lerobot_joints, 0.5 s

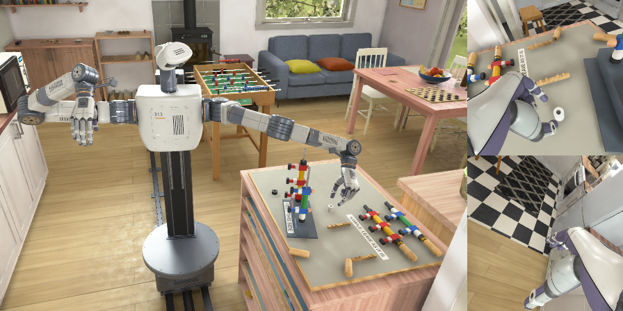R joints 116 73 -63 133 -81 104 -119, 360 -270 355, 0 0 -100, 100 0 0, 96, tips 15 -12 123, 21 106 124, 4 106 125, -13 107 122, -28 104 102. L joints 96 38 113 56 -70 -88 -77, 460 679 70, 5 -42 -90, -98 -21 4, 22, tips 15 -21 124, 15 -73 125, 7 -43 74, -10 -41 66, -21 -39 59. Torso joints 644. Base. Camera 1567 101 932, -86 11 -49, 12 99 2
{"right_j1.pos": 116.0, "right_j2.pos": 73.1, "right_j3.pos": -62.8, "right_j4.pos": 133.4, "right_j5.pos": -80.7, "right_j6.pos": 104.3, "right_j7.pos": -119.2, "right_grip.pos": 100, "right_thumb_x.pos": 14.9, "right_thumb_y.pos": -12.0, "right_thumb_z.pos": 123.1, "right_index_x.pos": 21.1, "right_index_y.pos": 105.7, "right_index_z.pos": 124.2, "right_middle_x.pos": 3.9, "right_middle_y.pos": 106.3, "right_middle_z.pos": 125.3, "right_ring_x.pos": -12.5, "right_ring_y.pos": 106.7, "right_ring_z.pos": 121.6, "right_little_x.pos": -28.1, "right_little_y.pos": 104.4, "right_little_z.pos": 102.2, "left_j1.pos": 95.7, "left_j2.pos": 37.9, "left_j3.pos": 113.0, "left_j4.pos": 56.4, "left_j5.pos": -70.2, "left_j6.pos": -87.7, "left_j7.pos": -77.0, "left_grip.pos": 23, "left_thumb_x.pos": 15.1, "left_thumb_y.pos": -20.7, "left_thumb_z.pos": 124.3, "left_index_x.pos": 15.5, "left_index_y.pos": -73.0, "left_index_z.pos": 125.4, "left_middle_x.pos": 6.7, "left_middle_y.pos": -43.1, "left_middle_z.pos": 73.7, "left_ring_x.pos": -9.7, "left_ring_y.pos": -40.5, "left_ring_z.pos": 65.7, "left_little_x.pos": -20.9, "left_little_y.pos": -39.1, "left_little_z.pos": 59.5, "t1.pos": 644.2, "forward.pos": 0.0, "left.pos": 0.0, "turn_left.pos": 0.0}

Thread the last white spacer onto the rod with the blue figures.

{"right_j1.pos": 116.0, "right_j2.pos": 73.1, "right_j3.pos": -62.8, "right_j4.pos": 133.4, "right_j5.pos": -80.7, "right_j6.pos": 104.2, "right_j7.pos": -119.3, "right_grip.pos": 100, "right_thumb_x.pos": 14.9, "right_thumb_y.pos": -12.0, "right_thumb_z.pos": 123.1, "right_index_x.pos": 21.1, "right_index_y.pos": 105.6, "right_index_z.pos": 124.3, "right_middle_x.pos": 3.9, "right_middle_y.pos": 106.3, "right_middle_z.pos": 125.3, "right_ring_x.pos": -12.6, "right_ring_y.pos": 106.7, "right_ring_z.pos": 121.6, "right_little_x.pos": -28.2, "right_little_y.pos": 104.3, "right_little_z.pos": 102.2, "left_j1.pos": 94.8, "left_j2.pos": 37.0, "left_j3.pos": 113.9, "left_j4.pos": 57.5, "left_j5.pos": -69.3, "left_j6.pos": -86.9, "left_j7.pos": -77.5, "left_grip.pos": 23, "left_thumb_x.pos": 15.3, "left_thumb_y.pos": -20.6, "left_thumb_z.pos": 124.3, "left_index_x.pos": 15.5, "left_index_y.pos": -73.1, "left_index_z.pos": 125.4, "left_middle_x.pos": 6.6, "left_middle_y.pos": -43.1, "left_middle_z.pos": 73.8, "left_ring_x.pos": -9.8, "left_ring_y.pos": -40.5, "left_ring_z.pos": 65.5, "left_little_x.pos": -21.3, "left_little_y.pos": -39.1, "left_little_z.pos": 58.9, "t1.pos": 644.2, "forward.pos": -0.1, "left.pos": 0.0, "turn_left.pos": 0.0}
